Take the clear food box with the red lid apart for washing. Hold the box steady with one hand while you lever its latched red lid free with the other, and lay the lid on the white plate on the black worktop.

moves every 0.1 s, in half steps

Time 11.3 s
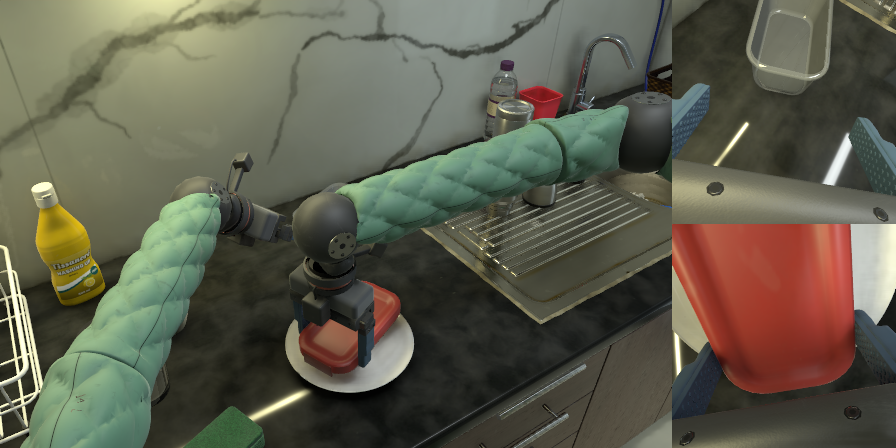C535 R497656392501600502581500442097e615593435 L475645454547562563581500441110e452600292

R503496499
hold
R503500499
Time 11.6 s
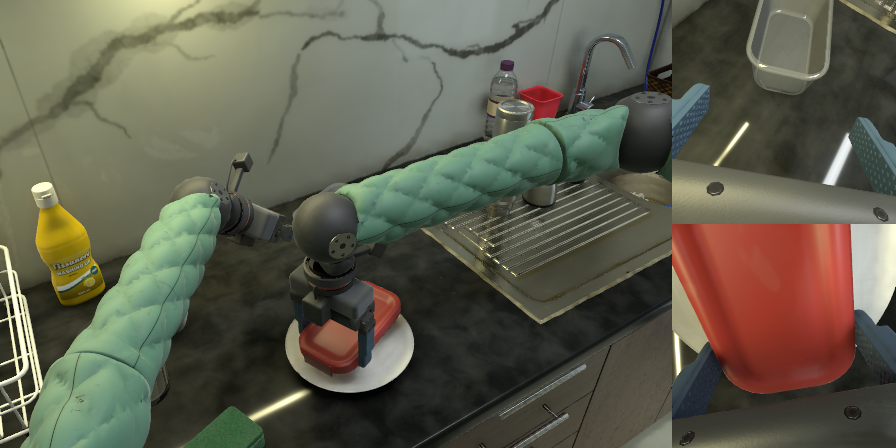C535 R497656392501600502581500442097e615593435 L475645454547562563581500441110e452600292

R500510500e484506491
R500520500e484510491
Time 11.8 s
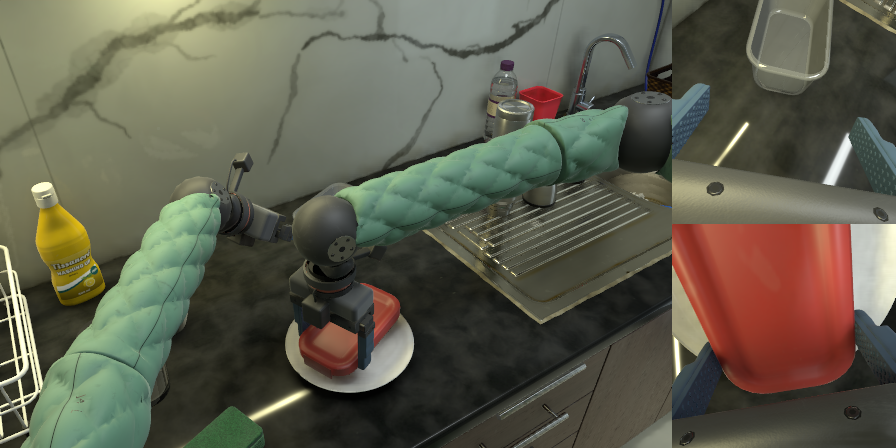C535 R496658392501600502581500442097e615593435 L475645454547562563581500441110e452600292

R500522500e489522491
R501518498
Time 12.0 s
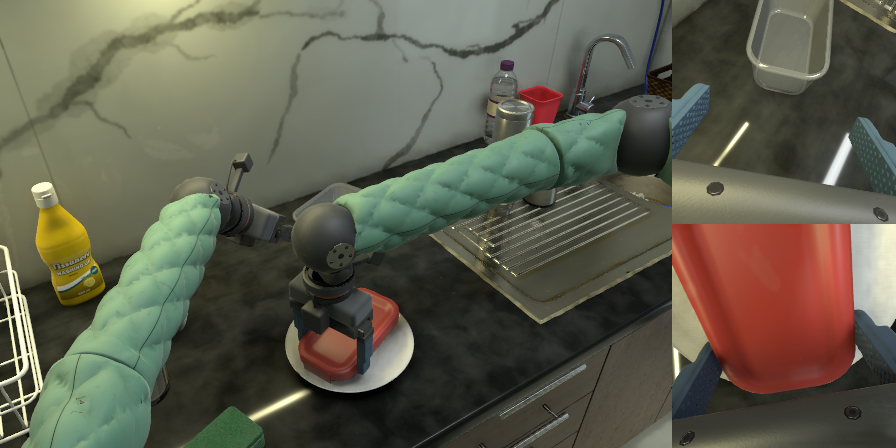C535 R496661392501600502581500442097e614594435 L475645454547562563581500441110e452600292

R501512498
R503510499
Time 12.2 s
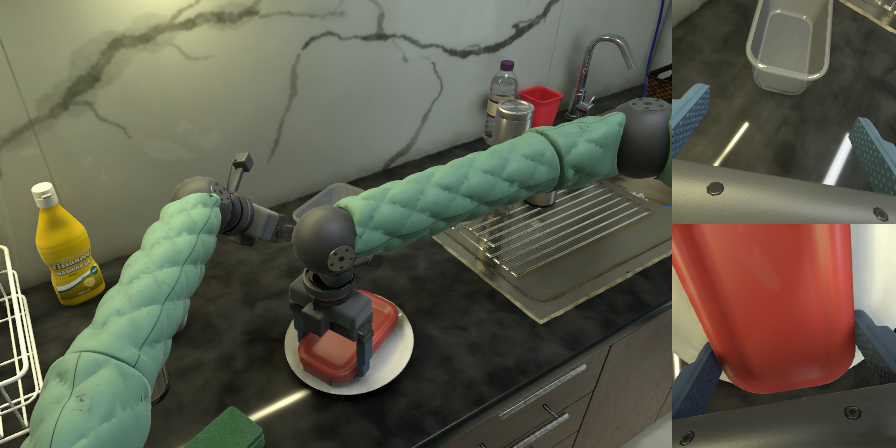C535 R496661392500600502581501442097e614595434 L475645454547562563581500441110e452599292

hold
hold
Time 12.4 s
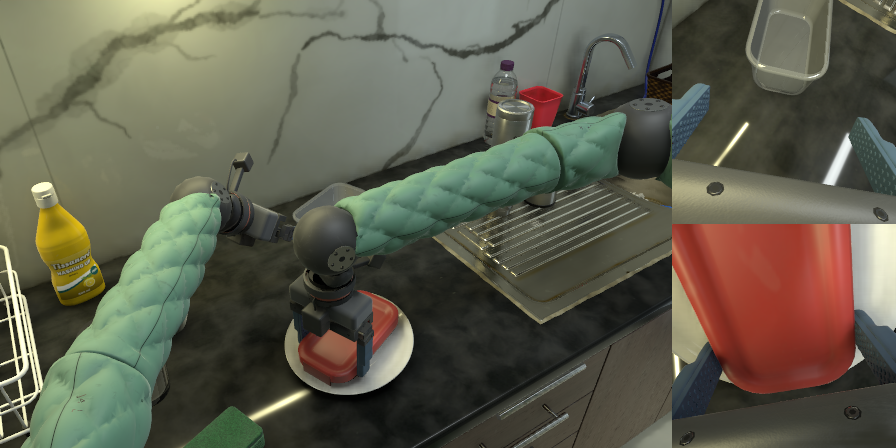C535 R496661392500600502582501442097e615595434 L475645454547562563581500441110e452600292

R503498499500500500500
hold
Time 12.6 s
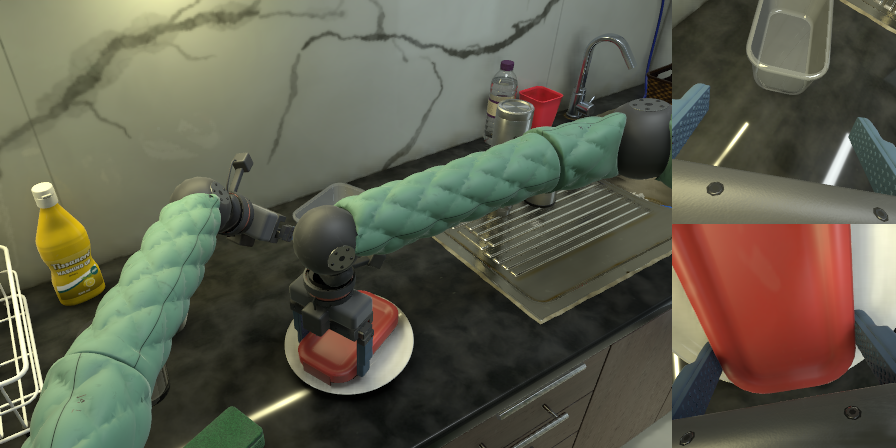C535 R496661392500600501582501442097e615595435 L475645454547562563581500441110e453600292

hold
hold
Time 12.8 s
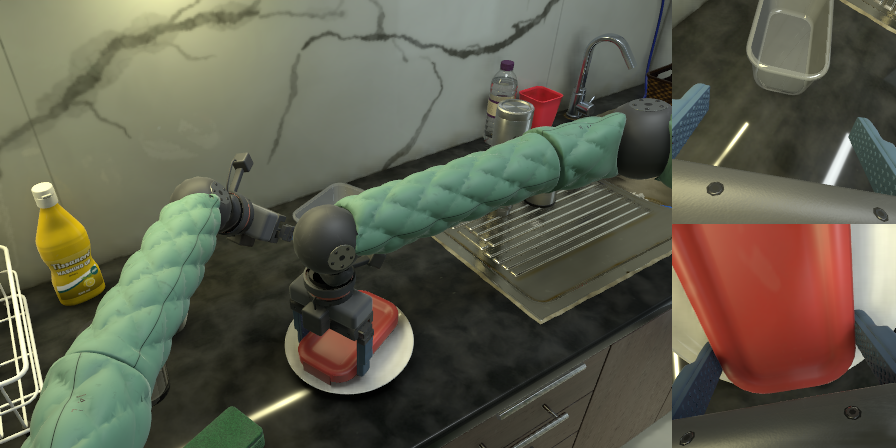C535 R496661392500600501582501442097e615595435 L475645454547562563581500441110e452600292

R503496499
R503496499500500500500
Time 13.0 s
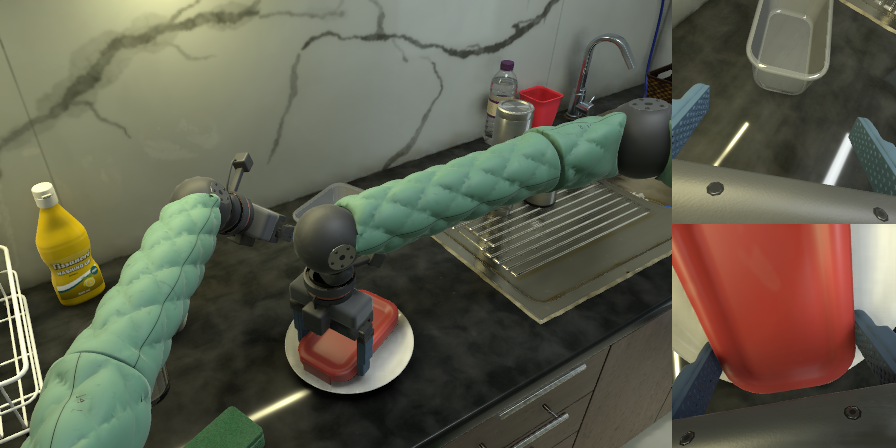C535 R496661392500600501582501442097e615595435 L475645454547562563581500441110e452600292

hold
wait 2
R503500497500500500513
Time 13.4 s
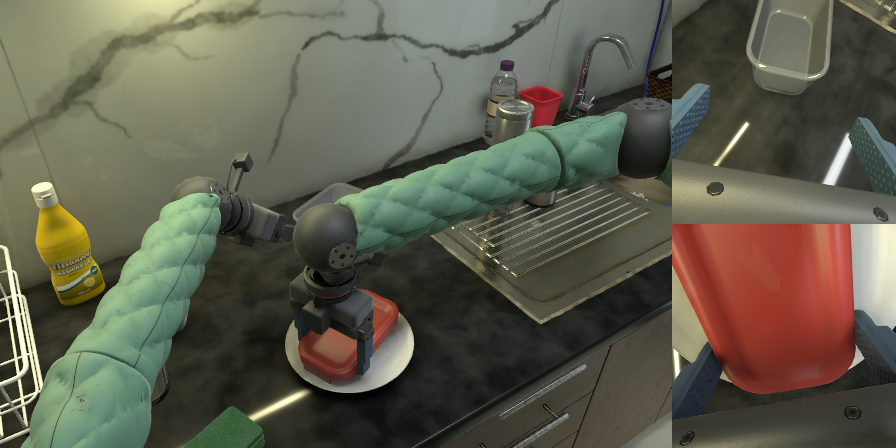C535 R496661392500600501582501442097e615595435 L475645454547562563581500441110e452600292

hold
hold
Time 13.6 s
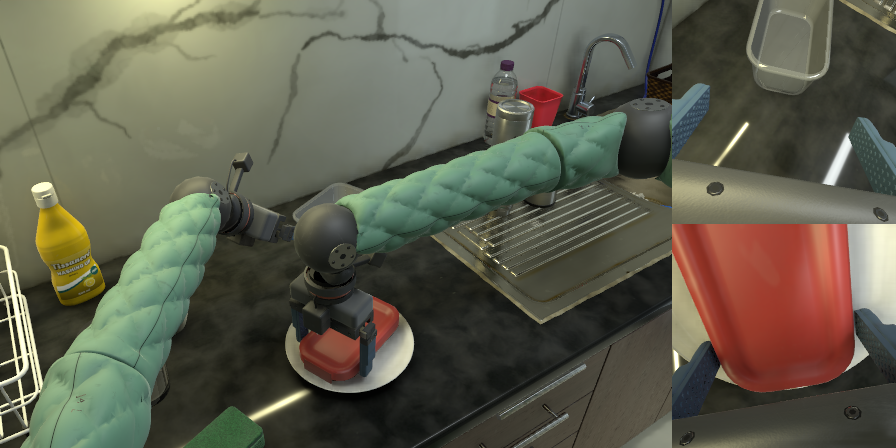C535 R496661392500600501582501442110e615595435 L475645454547562563581500441110e452600292

hold
R503494499
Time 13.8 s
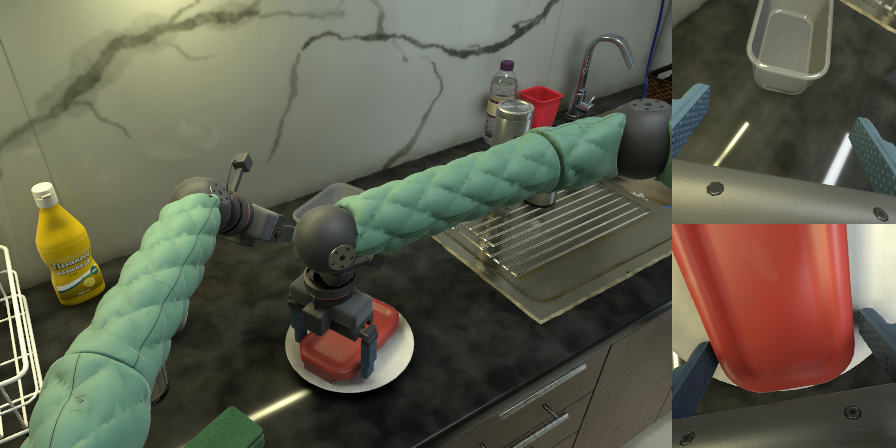C535 R496661392500600501582500442110e615595435 L475645454547562563581500441110e452600292

R503488499503500499500
R503472499
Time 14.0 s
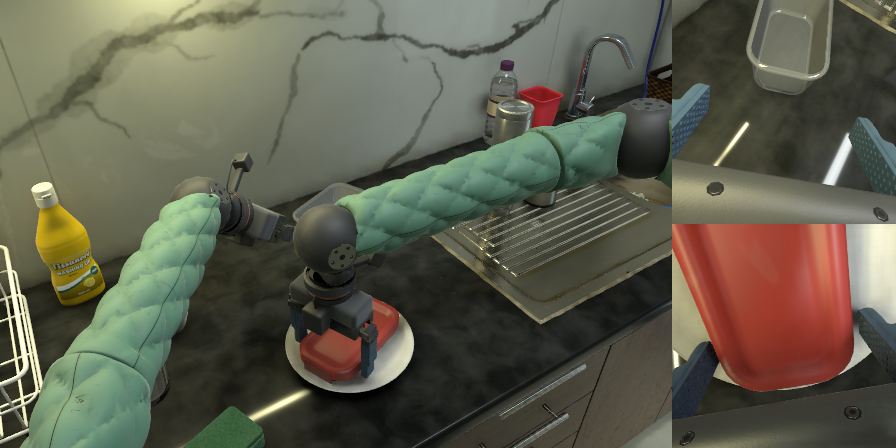C535 R496661392501600502582501442110e615595435 L475645454547562563581500441110e452599292

R501444498
R503422499
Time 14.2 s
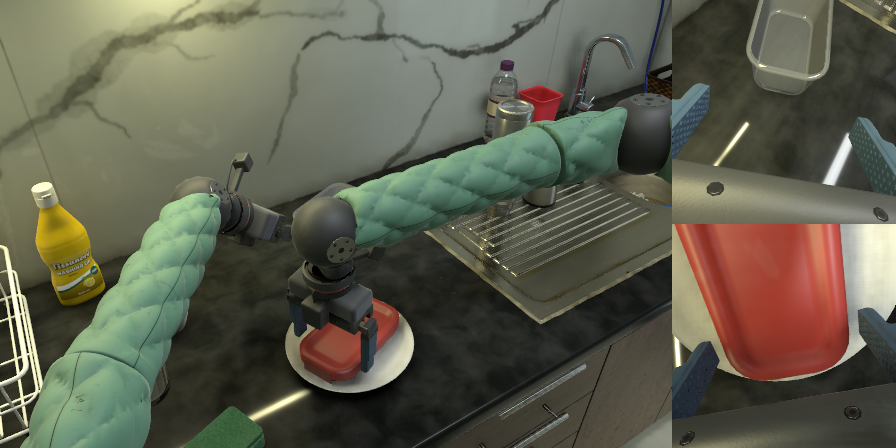C535 R496656392501600502582501442110e614593435 L475645454547562563581500441110e452599292

R503416499e491462496
R503426499 Le506512516
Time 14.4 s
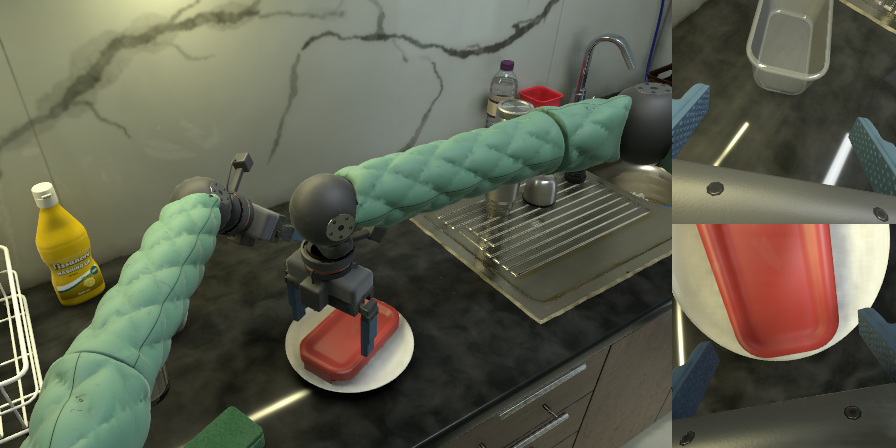C535 R496647392501600502582501442110e615588435 L475645454547562563581500441110e452599292

R503446499
R503472499501500498500
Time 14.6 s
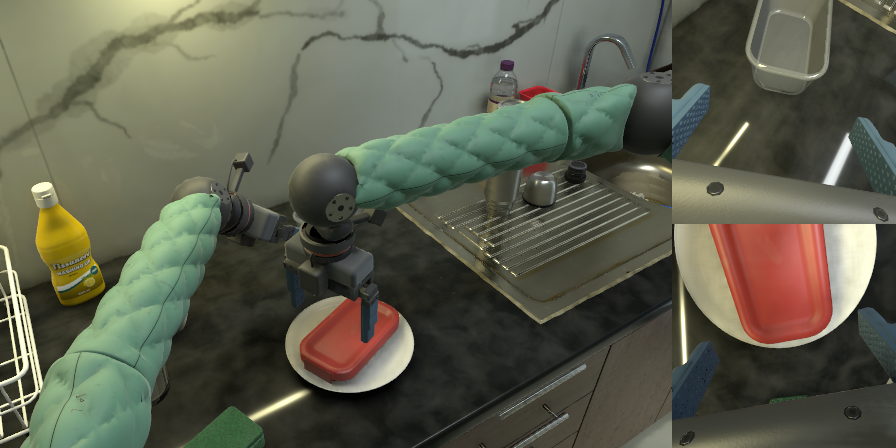C535 R496642392501600502582501442110e615586435 L475645454547562563581500441110e452600292

R502482501
Re490502493
